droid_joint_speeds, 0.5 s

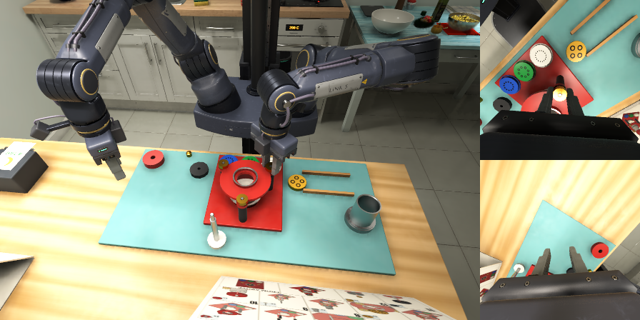R joints -7 33 -13 70 -14 77 54, 548 -283 1042, 0 0 -100, -81 -58 0, 37. L joints 20 55 70 97 -64 88 -159, 451 69 977, 0 0 -100, 70 71 0, 25. Torso joints 512. Base. Camera 912 59 1495, -67 -10 -73, -12 99 -3

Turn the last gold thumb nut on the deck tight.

[0.00, 0.00, 0.00, 0.00, 0.00, -0.01, 0.00, 0.66, -0.02, -0.02, -0.04, -0.01, 0.03, -0.02, 0.39, 0.66, 0.002, 0.000, 0.000, 0.000]
